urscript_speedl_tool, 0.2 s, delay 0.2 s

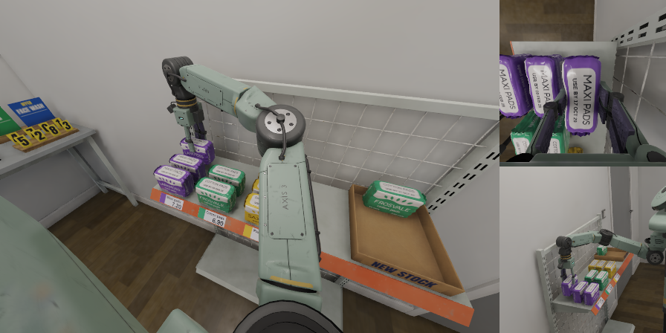R -203 346 543, 0 100 0, 39 0 92, 47. Base. Camera 457, 0 65 76, 100 0 0

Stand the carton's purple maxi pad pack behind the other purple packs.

speedl(in_tool([0.001, 0.000, 0.073, 0.00, 0.00, -0.02]), a=5)
rq_move(158)
set_base([0.000, 0.000, 0.00])
